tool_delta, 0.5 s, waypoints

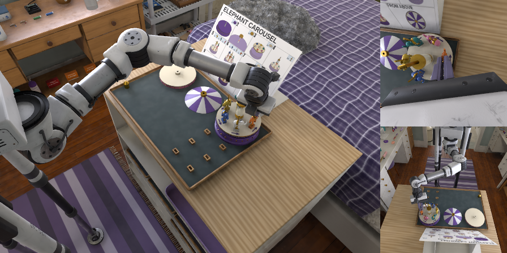R 227 711 623, 21 92 33, 84 0 -54, 4. Base. Camera 858, 0 79 62, 100 0 0

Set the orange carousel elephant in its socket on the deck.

R498500505499501501515 B500500500
